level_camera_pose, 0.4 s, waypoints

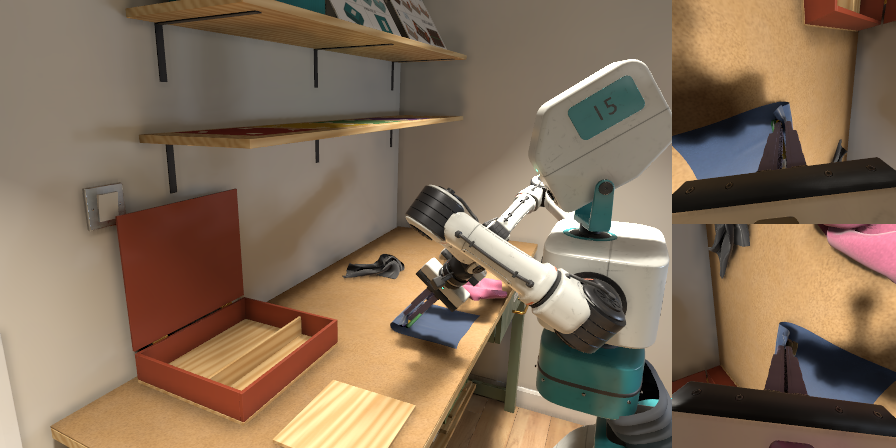R 268 550 1314, -64 75 17, 66 65 -38, 2. L 196 549 1190, -47 75 46, -66 -64 38, 7. Base. Camera 596, 0 25 97, 100 1 0
R567638578436575517566565462002 L549637548453575546434436538007 B500500500

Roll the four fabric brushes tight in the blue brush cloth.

R569640577431570520561571464000 L551640547449570550438430535007
